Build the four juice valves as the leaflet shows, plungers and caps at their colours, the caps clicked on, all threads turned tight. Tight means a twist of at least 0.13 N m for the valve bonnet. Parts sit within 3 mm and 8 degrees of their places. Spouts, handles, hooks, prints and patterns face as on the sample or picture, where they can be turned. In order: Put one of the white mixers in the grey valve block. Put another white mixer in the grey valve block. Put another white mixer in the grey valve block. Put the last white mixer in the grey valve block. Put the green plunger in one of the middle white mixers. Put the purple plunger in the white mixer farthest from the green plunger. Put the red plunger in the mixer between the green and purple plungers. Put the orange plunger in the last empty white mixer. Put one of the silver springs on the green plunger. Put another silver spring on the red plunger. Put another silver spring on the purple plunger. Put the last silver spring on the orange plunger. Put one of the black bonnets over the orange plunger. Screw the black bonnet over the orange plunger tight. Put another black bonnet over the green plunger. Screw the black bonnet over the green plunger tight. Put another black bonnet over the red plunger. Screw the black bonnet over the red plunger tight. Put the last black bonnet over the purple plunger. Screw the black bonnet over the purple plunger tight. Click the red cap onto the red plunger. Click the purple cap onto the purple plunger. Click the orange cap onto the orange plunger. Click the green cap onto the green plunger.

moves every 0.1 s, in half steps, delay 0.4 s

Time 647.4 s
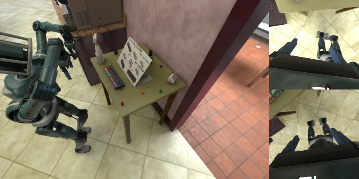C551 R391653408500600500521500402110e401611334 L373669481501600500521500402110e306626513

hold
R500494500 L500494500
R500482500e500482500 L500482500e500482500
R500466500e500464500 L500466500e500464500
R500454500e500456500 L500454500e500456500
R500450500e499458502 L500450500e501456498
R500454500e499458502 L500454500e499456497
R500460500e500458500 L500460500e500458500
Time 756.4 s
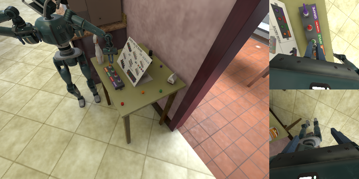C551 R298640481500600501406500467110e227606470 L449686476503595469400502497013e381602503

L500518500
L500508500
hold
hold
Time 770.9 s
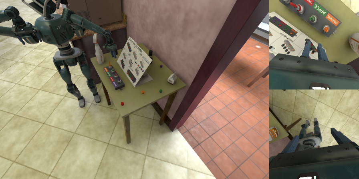C551 R298640481500600501406500467110e227606469 L453687498515598488429520568024e378600504

L496508540510536497500
L496506540509538495500
L496506538509538495500
L496506538510536497500
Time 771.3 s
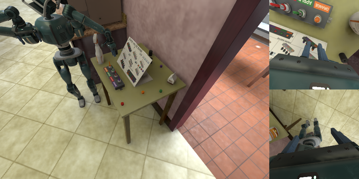C551 R298640481500600501406500467110e227606470 L452689507516598490454516588024e381594509

L498506538510536497500
L500508537510536497500
L500508537510536497500
L498506540510536499500
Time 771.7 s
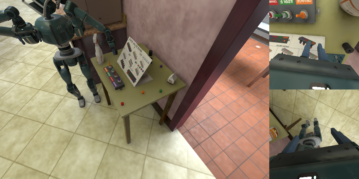C551 R298640481500600501406500467110e227606470 L452690515517598493478511597024e383591513

L500506537510538499500
L500508537510538499500
L501506535510534497500
L501502520506520498500
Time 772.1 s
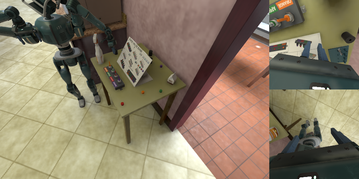C551 R298640481500600501406500467110e227606469 L451692524517598495506504600024e387588519

L500500506
L500500500
hold
L501500502500502500497
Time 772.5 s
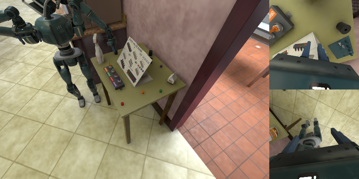C551 R299640481500600501406500467110e227606470 L452693532517598498533496594024e392585525

L502502516504516499497
L502506531508530500500
L504508536508536500500
L504508536510536499500
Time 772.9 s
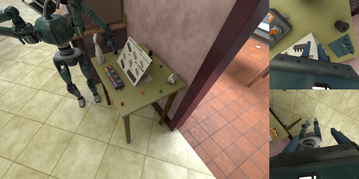C551 R298640481500600501406500467110e227606470 L451694533517598498536495593024e392584526

L504506536510536499500
L505506534511536501500
L507506533511536501500
L509508535509538502500
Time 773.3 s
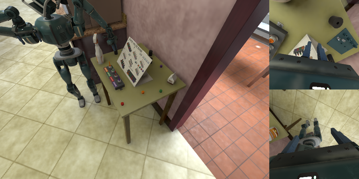C551 R298640481500600501406500467110e227606470 L452695539518598500556490583021e395583531

L509508535509538502500
L511506532510536499500
L513506532510536499500
L513506532511536501500
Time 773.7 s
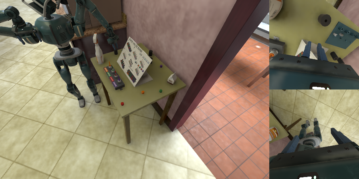C551 R298640481500600501406500467110e227606470 L453696547518598503576484563021e400582537

L515506531511536501500
L515506531511536503500
L518506530509536504500
L522508529509536502500
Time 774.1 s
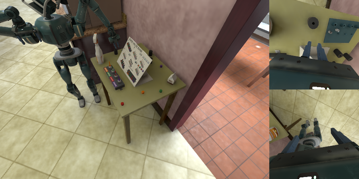C551 R298640481500600501406500467110e227606470 L456698555519598506592481534021e405582546

L522508529511536501500
L526506526511536503500
L527506524511536503500
L530508525509536504500
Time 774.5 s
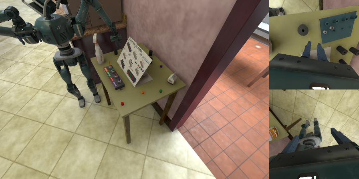C551 R298640481500600501406500467110e227606470 L460699561519598508598481509021e408583550

L531508525509536504500
L531508525511536503500
L531510525511536503500
L531514523510536506500
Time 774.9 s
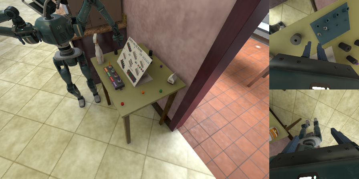C551 R298640481500600501406500467110e227606470 L466701567519598511597483480021e413585554

L531516523510534506500
L531518525511534503500
L530526525511536503500
L529534521509534504500
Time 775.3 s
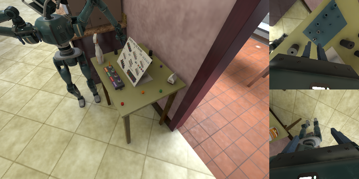C551 R298640481500600501406500467110e227606470 L473703573519597514588489453021e418589559

L521538515507524504500
L513536509505514503500
L505522503
L501506502
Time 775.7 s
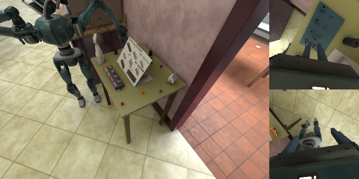C551 R298640481500600501406500467110e227606470 L479708579520597516572497431021e424594564

hold
hold
hold
hold
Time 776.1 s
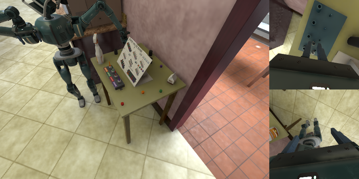C551 R299640481500600501406500467110e227606470 L482715580520596517565500424021e429600565

hold
L500518500
L500536500
L500540500
L502534499
L500520500
